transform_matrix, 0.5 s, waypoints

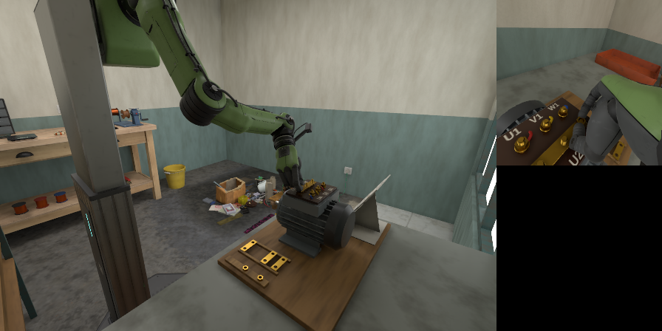R 264 -549 188, 8 -39 -92, -90 -42 9, 2, tips 18 34 106, 18 59 108, 6 45 63, -10 43 56. Base. Camera -271 -861 469, 68 66 -32, 70 -72 -1
matrix: 0.423 -0.902 0.085 0.264 -0.820 -0.420 -0.389 -0.549 0.387 0.095 -0.917 0.188; gripper: 0.002; thumb: 0.018 0.034 0.106; index: 0.018 0.059 0.108; middle: 0.006 0.045 0.063; ring: -0.010 0.043 0.056
base: 0.000 0.000 0.000

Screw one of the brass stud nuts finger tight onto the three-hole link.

matrix: 0.423 -0.903 0.083 0.265 -0.819 -0.420 -0.391 -0.549 0.388 0.097 -0.917 0.189; gripper: 0.009; thumb: 0.018 0.030 0.106; index: 0.018 0.064 0.108; middle: 0.006 0.044 0.065; ring: -0.010 0.042 0.058
